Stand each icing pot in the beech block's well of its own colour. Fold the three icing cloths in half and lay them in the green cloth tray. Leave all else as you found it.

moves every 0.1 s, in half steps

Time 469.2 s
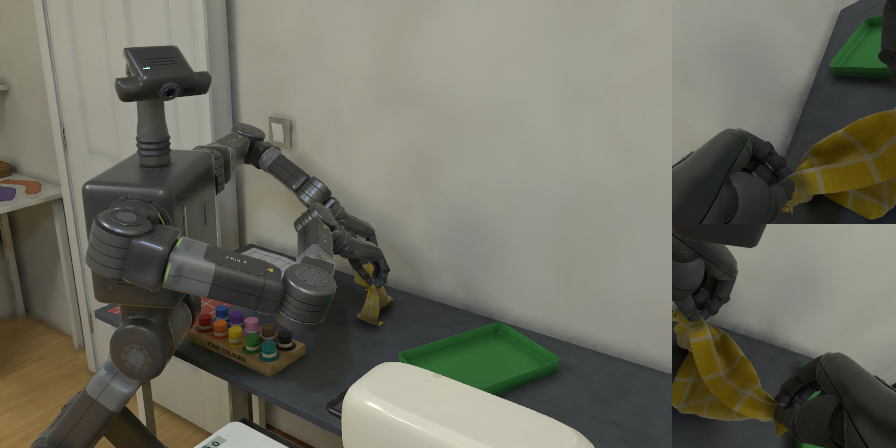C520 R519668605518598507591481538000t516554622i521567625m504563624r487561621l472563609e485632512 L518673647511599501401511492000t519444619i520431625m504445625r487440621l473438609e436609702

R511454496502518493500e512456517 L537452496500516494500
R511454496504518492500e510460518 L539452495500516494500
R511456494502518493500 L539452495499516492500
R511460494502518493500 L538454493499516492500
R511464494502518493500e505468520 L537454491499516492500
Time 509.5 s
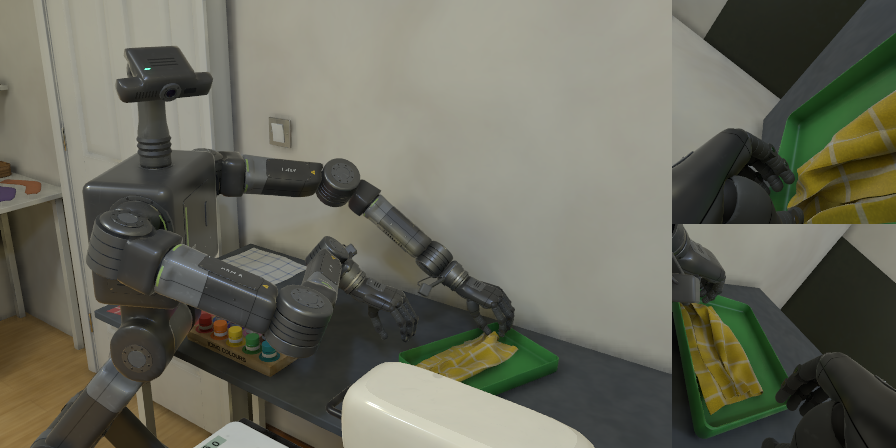C520 R531679563524597492593475472036t515521624i521572625m504572625r487573621l472575610e483635495 L595699600538592495428533560024t515473625i521434625m504434625r487434621l472432610e500619642

Lt500500499
Lt500499499
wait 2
L497490497
L497484497
L496478495
L494474494
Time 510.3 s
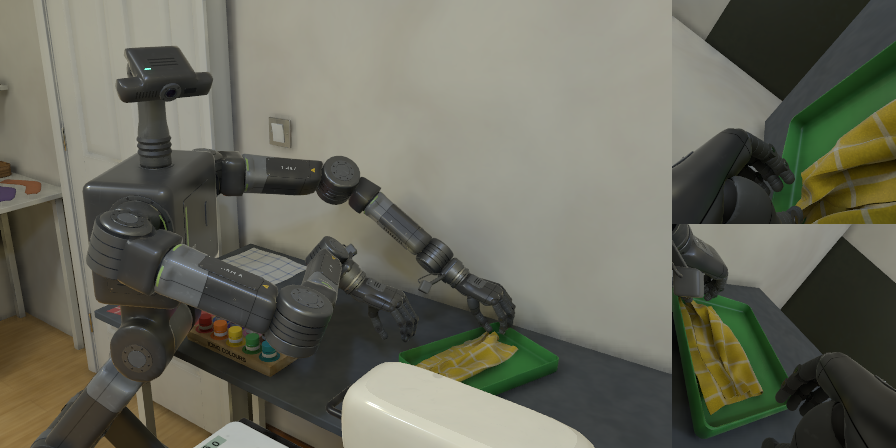C520 R531679563524597492593475472036t515521624i521572625m504572625r487573621l472575610e483635495 L595696599538592494428533560022t515472624i521434625m504434625r487434621l472432610e500618643

L492466494501502502500
L492460494498504505500
L490458495496504508500e509438478
L489460500497504510500e505448483
L489466500497504510500e501464491
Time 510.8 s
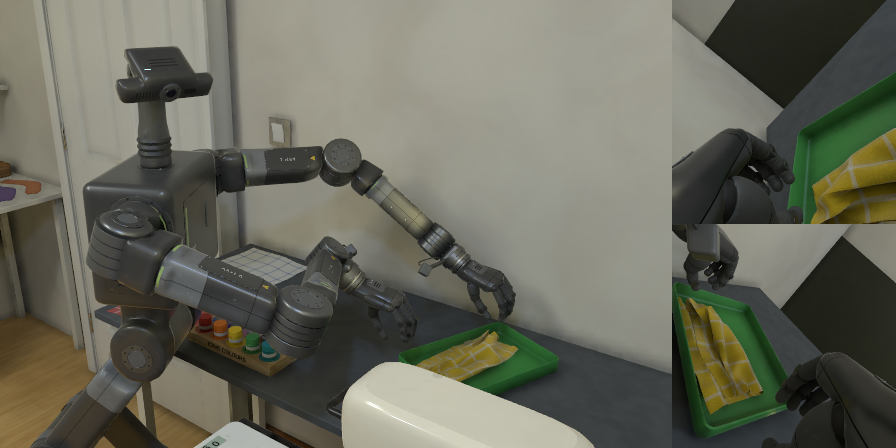C520 R531679563524597492593475472036t515521624i521572625m504572625r487573621l472575610e483635495 L594688598534594492428532562022t515472624i521434625m504434625r487434621l472432610e501605642

L492472501498502507500e499474496
L492482501498502505500e500488500
L493490498
L497492497
hold
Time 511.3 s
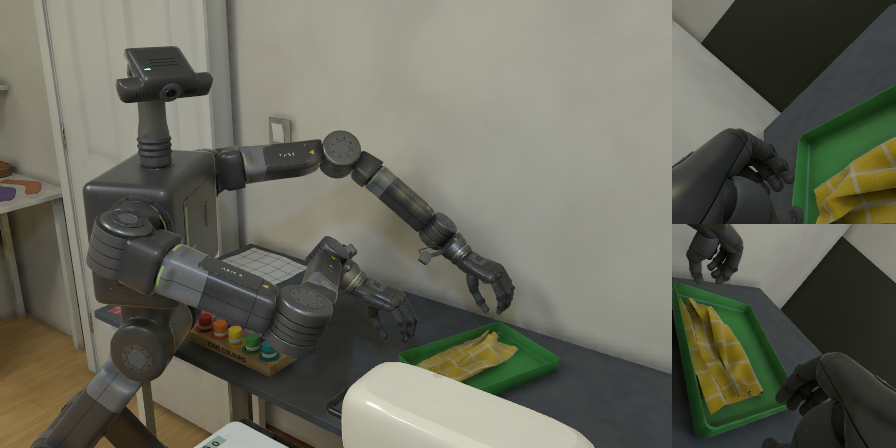C520 R531679563524597492593475472036t515521624i521572625m504572625r487573621l472575610e483635495 L592683598529595490428529563022t515472624i521434625m504434625r487434621l472432610e501601642

hold
hold
L494500494501500502500t500501500i500499500m500499500r500499500l500499500
L488502485501502504500t500503500i500497500m500497500r500497500l500497500
L481506475503504508500t500504500i500496500m500496500r500495500l500496500
L476512468504504511500m500498500r500497500
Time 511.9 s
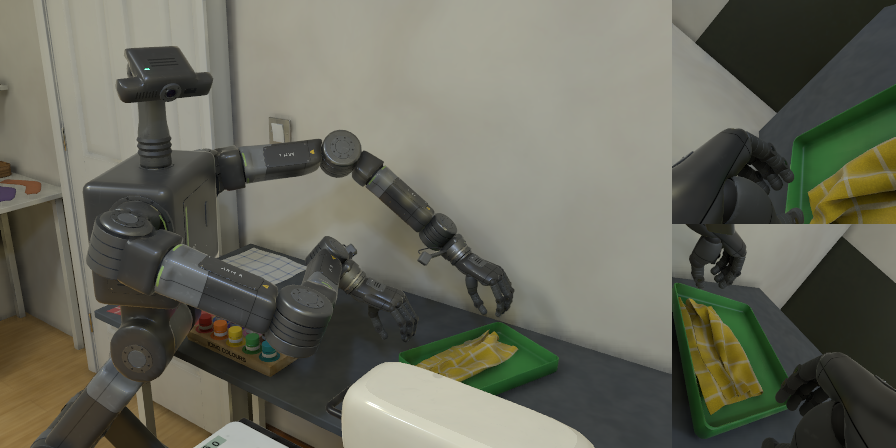C520 R531679563524597492593475472036t515521624i521572625m504572625r487573621l472575610e483635495 L590684596526596490428526564027t515474624i521432625m504432625r487431621l472429610e501600640

L469516460505504515500t500507500i500493500m500494500r500493500l500493500
L465520455504506518500t500503500i500498500m500498500r500498500l500498500
L466524451504506518500t500507500i500493500m500493500r500493500l500493500
L469530454507506519500t500502500i500498500m500498500r500498500l500498500
L477532459508504516500t500507500i500493500m500493500r500493500l500493499
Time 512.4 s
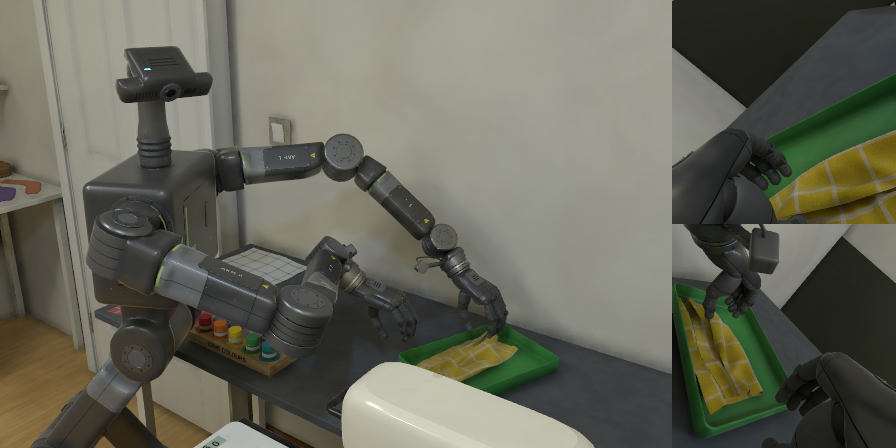C520 R531679563524597492593475472036t515521624i521572625m504572625r487573621l472575610e483635495 L581691584510599494428512569041t515481624i521425626m504425625r487424622l472422610e503602632

L485534469507502513500t500507500i500493500m500493500r500493500l500493499
L492534477505502509500
L498528484505502507500
L499520490e501532485
L498512494501500502500e502526493
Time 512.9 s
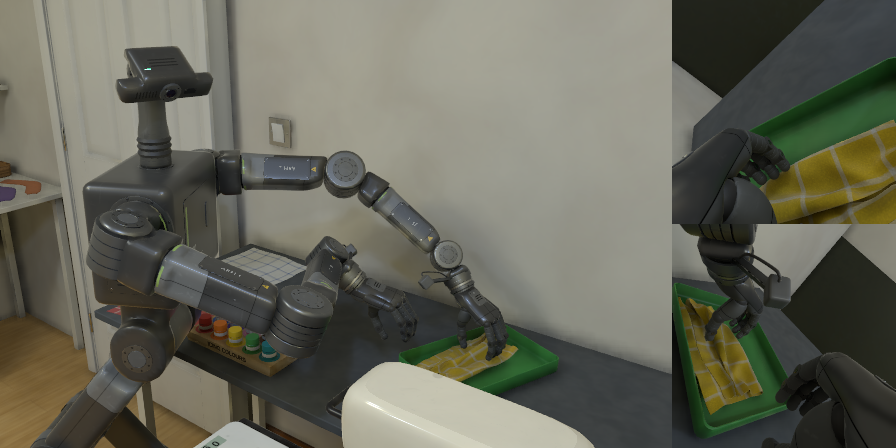C520 R532679563524597492593475472036t515521624i521572625m504572625r487573621l472575610e483635495 L580700579502600498429503571055t514488624i521418626m504418625r487417622l472415609e504610624

L499504498e499516498
hold
hold
R497498499 L498496501502500499500
hold
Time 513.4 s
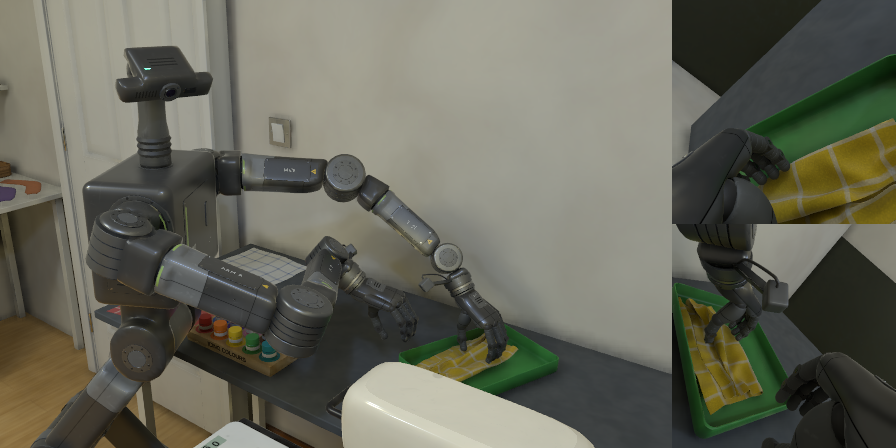C520 R531679563524597492593475472036t515521624i521572625m504572625r487573621l472575610e483635495 L580701579501600498429502570055t514488624i521418626m504418625r487417622l472415609e504611624

hold
hold
L499504496
L499510496
L499512496
L499510496e499526503
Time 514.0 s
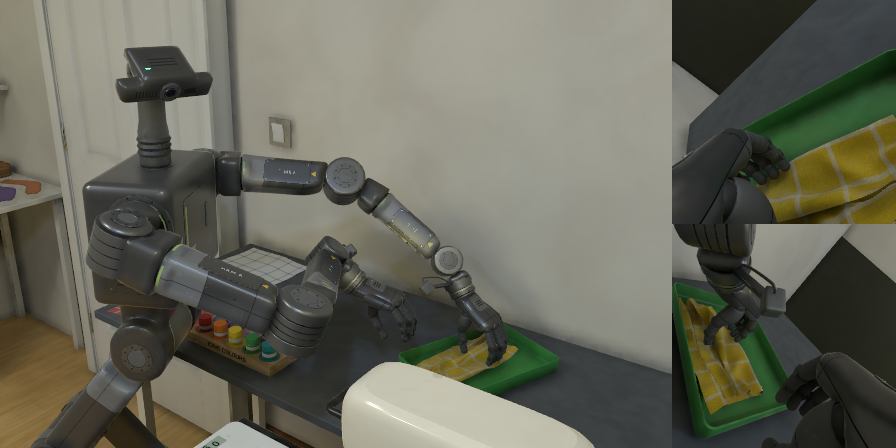C520 R531679563524597492593475472036t515521624i521572625m504572625r487573621l472575610e483635495 L580703578502600499429502570055t514488624i521418626m504418625r487417622l472415609e504613623

L499504496e499520503
L498500501e501508497
hold
hold
hold
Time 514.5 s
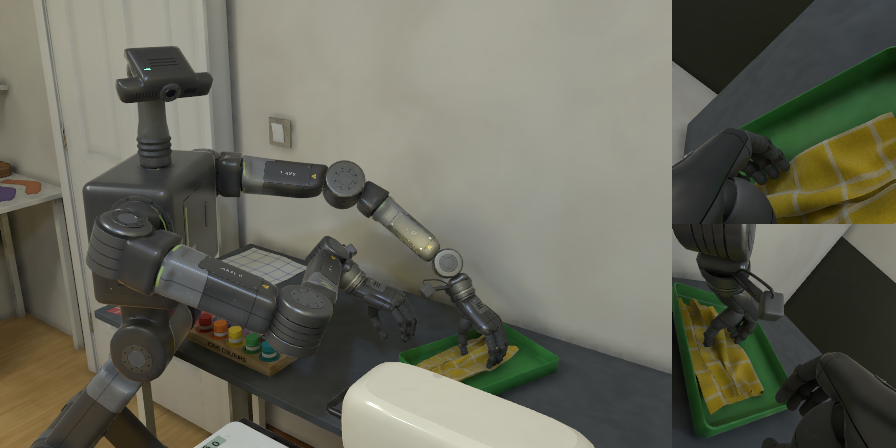C520 R531679563524597492593475472036t515521624i521572625m504572625r487573621l472575610e483635495 L580704578502600499429502570055t515488624i521418626m504418625r487417622l472415609e503615624

hold
L497500499
L497502499
L497502499
L497504499
Lt501501500
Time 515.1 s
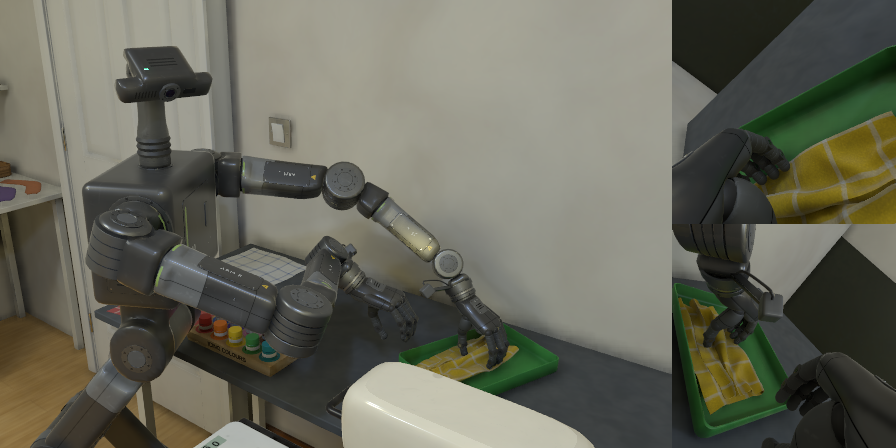C520 R531679563524597492593475472036t515521624i521572625m504572625r487573621l472575610e483635495 L580704578502600499429502570056t514489624i521418626m504418625r487417622l472415609e503616623

hold
L496502501
L496502499t501500501m500499500
L499502496
L500502494
L499504492
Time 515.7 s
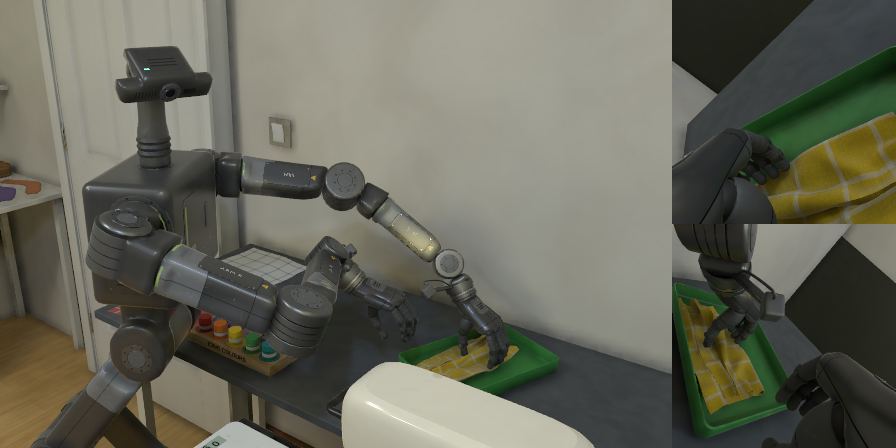C520 R531679563524597492593475472036t515521624i521572625m504572625r487573621l472575610e483635495 L581704577502600499429502570058t515490625i521418626m504417625r487417622l472415609e503616622

L499504492
L500502489t501496500i500502500m500501500r500504500l500504500
L500502489t501489499i500505499m500503499r500506500l500506500
L501502491t501483498i499508499m500504499
L499502492i500508499m500505499r500504500l500504500
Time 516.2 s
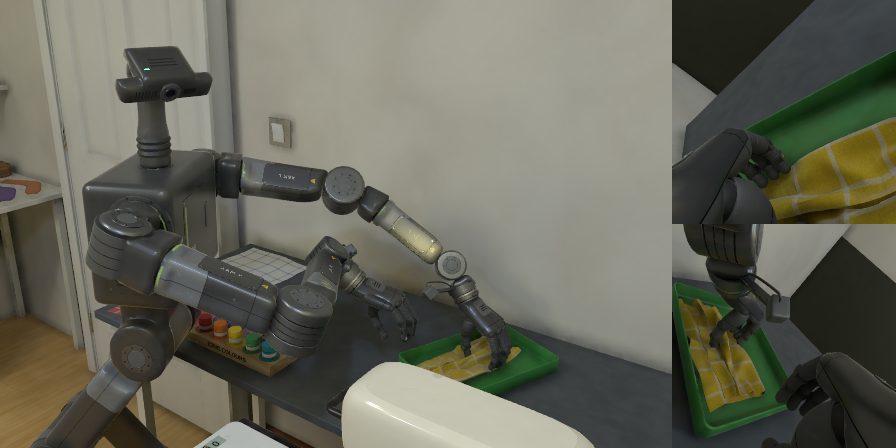C520 R531679563524597492593475472036t515521624i521572625m504572625r487573621l472575610e483635495 L582704576501600499429502570047t515483624i521423625m504420624r487422622l472421609e503618620

L499502490t501492499m500505500r500505500l500505500
L501500491t501498500i500503500r500505500l500505500
L498498494t500503501i500498501m500500501r500501500l500501501
L496496499t500506501i500496501r500497500l500497501
L494496502t500513501i500489501m500492501r500489500l501489500
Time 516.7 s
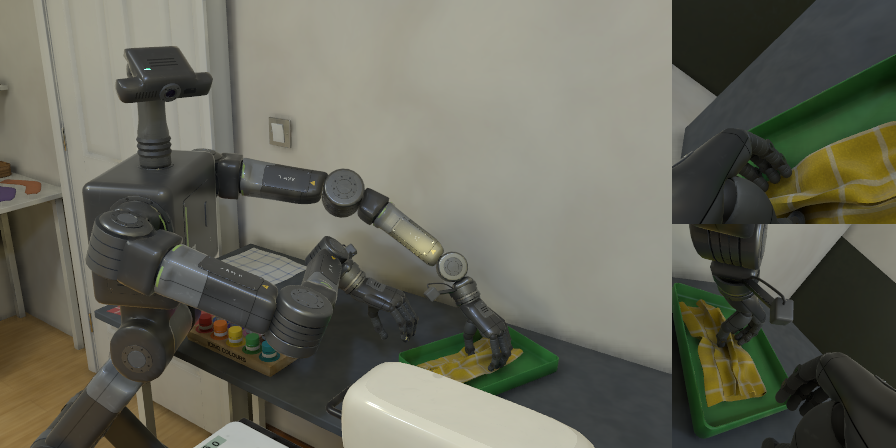C520 R531679563524597492593475472036t515521624i521572625m504572625r487573621l472575610e483635495 L582704574502600499429502570038t515478624i521425625m504424625r487426622l472424610e503618619

L493496505t500507501i500497500m500499500r500496500l501496500
Lt500511500i500494500m500495500r500493500l500494499
L494496502t500505500i500499500m500499500r500499500l500499500
L494498502t500511500i500493500m500493500r500493500l500493500
L494498502t500512500i500491500m500491500r500491500l501494500
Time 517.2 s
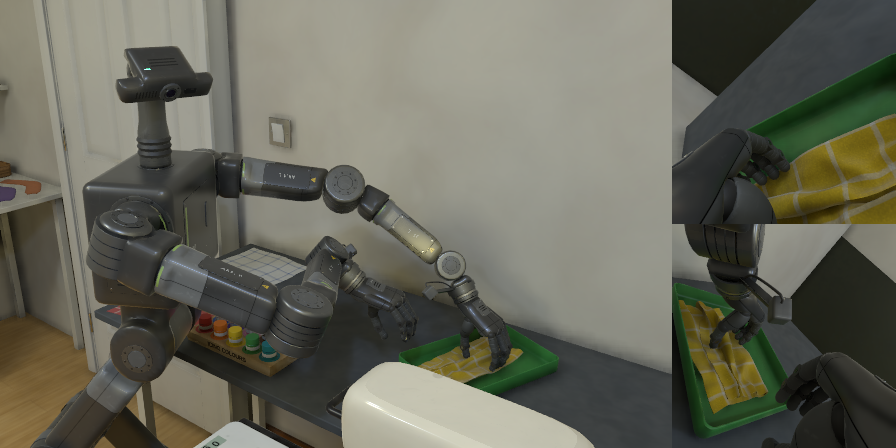C520 R531679563524597492593475472036t515521624i521572625m504572625r487573621l472575610e483635495 L581704575502600499429502570057t515490624i521418626m504418625r487418622l472416609e503617620

L494498502t500507500r500492500
Lt501504500l500497499
L498496501
Lt501500500
hold
L497496499t500498500
L497494499l500499500
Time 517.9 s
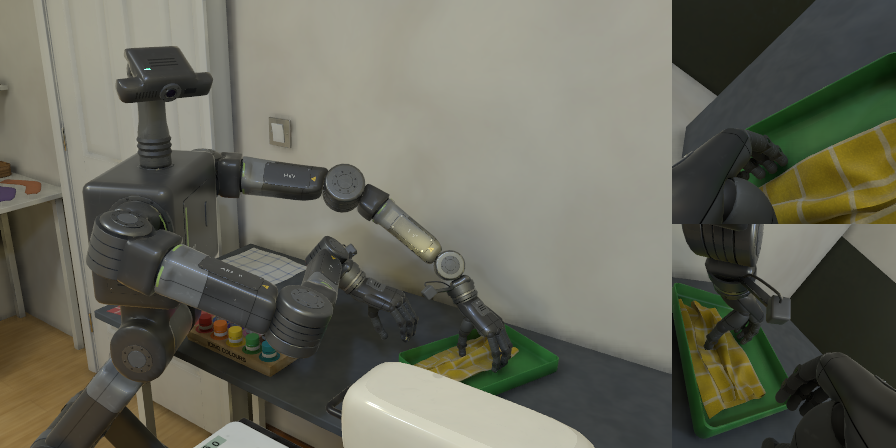C520 R531679563524597492593475472036t515521624i521572625m504572625r487573621l472575610e483635495 L581704575502600499429502570073t516498624i521410626m504410625r487409622l473408608e503616621

L497490499501500502500
L497486499
L496484499e503498508
L494486502t499497500i500502500m500503500r500502500l500504501e502498512
L493488505501500502500t499495500i500504500m500504500r500504500e500496511
